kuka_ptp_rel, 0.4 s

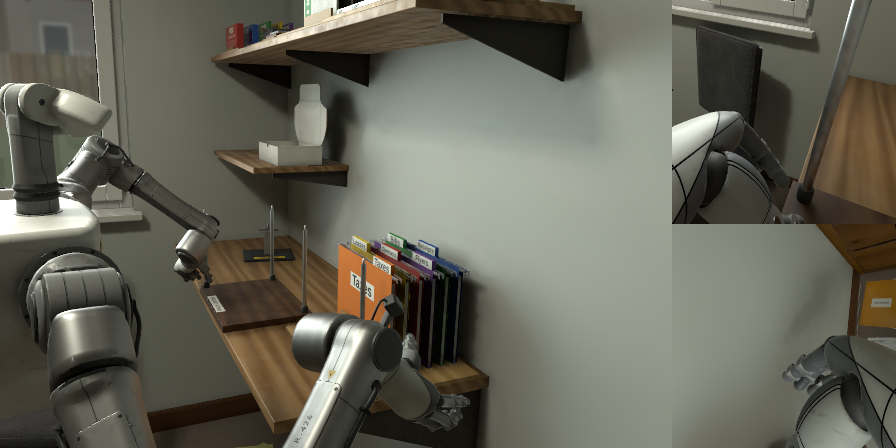R joints -2 54 27 129 -128 77 -37, 538 -403 215, 85 49 -17, 23 -66 -71, 104, tips 9 -10 133, 25 112 135, 7 113 135, -11 113 131. L joints 89 88 -119 102 -135 74 1, 541 637 70, 59 28 -76, 44 -90 0, 16, tips 15 -29 134, 16 -75 135, 7 -47 74, -11 -44 67. Torso joints 740. Base. Camera -26 -978 619, 53 82 -22, 84 -54 2

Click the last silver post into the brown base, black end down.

R: PTP_REL {A1 0.01, A2 0.01, A3 0.01, A4 0.07, A5 -0.01, A6 0.05, A7 0.05}
L: PTP_REL {A1 2.73, A2 -3.85, A3 0.01, A4 10.44, A5 -4.71, A6 3.01, A7 1.33}
L: GRIP(16.2)
L: SET_middle({middle_x 0.1, middle_y 1.5, middle_z 4.8})
L: SET_ring({ring_x 0.0, ring_y -0.5, ring_z 2.3})
